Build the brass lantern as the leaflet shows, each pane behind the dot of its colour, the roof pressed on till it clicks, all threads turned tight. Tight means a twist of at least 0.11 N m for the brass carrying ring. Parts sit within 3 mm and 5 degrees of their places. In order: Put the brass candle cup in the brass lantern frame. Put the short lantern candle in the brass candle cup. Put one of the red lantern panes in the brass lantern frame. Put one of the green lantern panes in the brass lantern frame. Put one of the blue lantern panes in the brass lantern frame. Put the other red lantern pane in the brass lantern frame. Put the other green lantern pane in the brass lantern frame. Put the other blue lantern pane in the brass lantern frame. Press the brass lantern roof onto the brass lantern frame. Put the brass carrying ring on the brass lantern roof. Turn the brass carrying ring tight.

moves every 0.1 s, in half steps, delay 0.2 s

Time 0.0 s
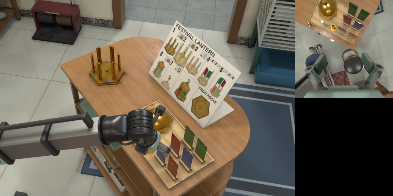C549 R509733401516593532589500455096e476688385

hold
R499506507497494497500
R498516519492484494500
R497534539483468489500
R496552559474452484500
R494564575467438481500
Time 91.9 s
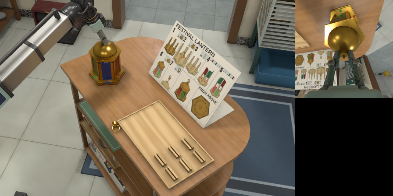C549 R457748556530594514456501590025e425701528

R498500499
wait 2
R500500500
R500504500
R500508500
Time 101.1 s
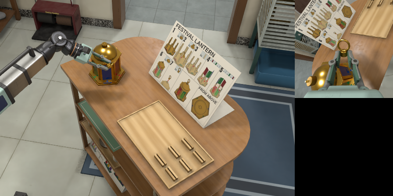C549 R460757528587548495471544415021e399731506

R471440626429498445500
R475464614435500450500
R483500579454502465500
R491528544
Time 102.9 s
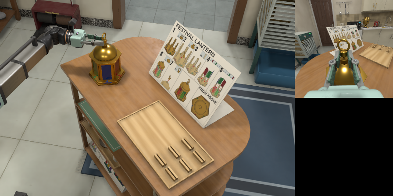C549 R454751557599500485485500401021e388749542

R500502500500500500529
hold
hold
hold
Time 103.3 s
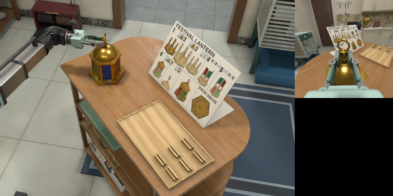C549 R454751557599500485485500401021e388750542

hold
R500500500
R500500500500500503500
R499498502501500511500
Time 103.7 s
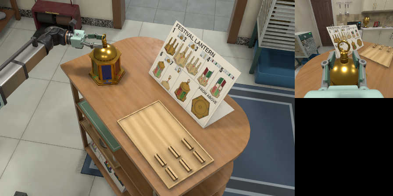C549 R454751556599500485485500401050e388750542

R499494502504500524500
R496488502507502542500
R496484502511506560500
R497480503515512571500
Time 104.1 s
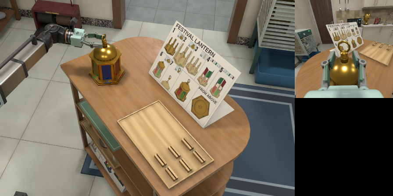C549 R453751557599508485485500401050e388747542

R500480503517518575500
R502482504519526572500
R502486504520534565500
R503488505522542559500
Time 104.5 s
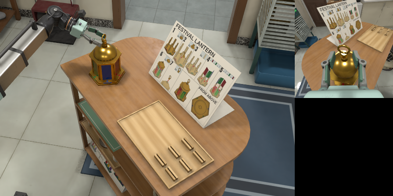C549 R453748557587545480477501403050e392728545

R506490505524550553500
R507490503524556547500
R509490502524560540500
R507494501526562534500
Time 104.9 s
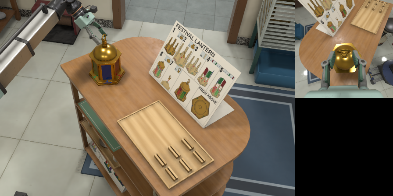C549 R454746558561573470455502411050e406711552

R508494499527566530500
R508496499528570525500
R508496499528572523500
R507498498529574518500
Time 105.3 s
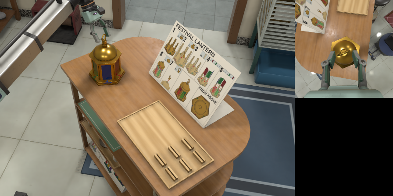C549 R455745558534588466426502433050e421701556

R505498497530574514500
R505498497528576510500
R505498497528578507500
R503498497526580503500
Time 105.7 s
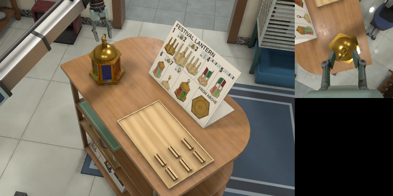C549 R456745557512595472405502469050e435697554

R501500496524582499500
R501500496523582493500
R501502496523582493500
R501500496522580492500
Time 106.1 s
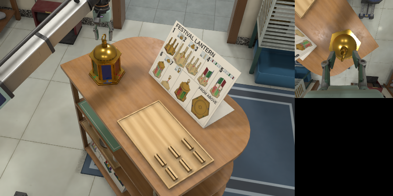C549 R457745557500599483401503514050e442695548

R500500497521576493500
R498500499517564495500
R498500499514548498500
R501500498508528499500
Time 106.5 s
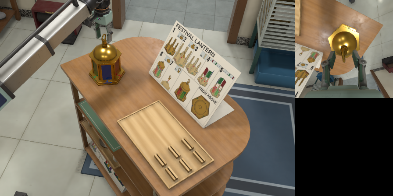C549 R457745556500600495417502555050e442694541

hold
hold
hold
hold
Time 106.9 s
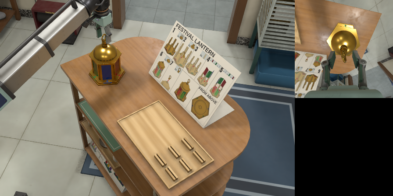C549 R457745556500600500427500568050e441694537

R500502500
R500502500500500500460
R500502500500500500460
R500500500500500500460
R500500500500500500460
R500500500500500500468
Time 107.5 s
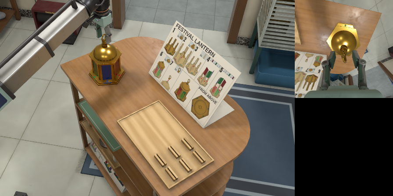C549 R457745556500600500427500568042e441694537

hold
R500500500500508500500
R502500501500546500500
R502500501500588500500
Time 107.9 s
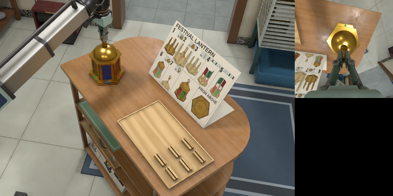C549 R457745556500600500427500568005e441694537

R500500500500622500500
R500500500500638500500
R500500500500642500500
R500500500500644500500
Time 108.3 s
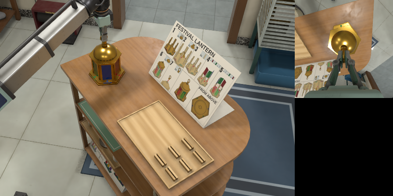C549 R457745556500600500467500594005e441694537

R500500500500644500500
R500500500500646500500
R502500501500646500500
R502500501500646500500
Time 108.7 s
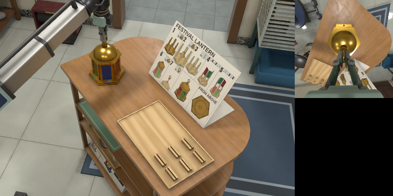C549 R457745556500600500545500589005e441694537

R500500500500646500500
R500500500500640500500
R500500500500616500500
R500500500500586500500
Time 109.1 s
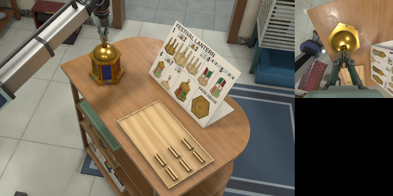C549 R457745556500600500596500528005e442694537

R500500500500564500500
R502500501500554500500
R502500501500550500500
R500500500500546500500
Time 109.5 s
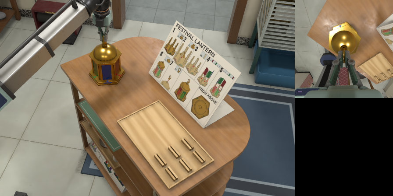C549 R457745556500600500598500479005e442694537

R500500500500532500500
hold
hold
hold
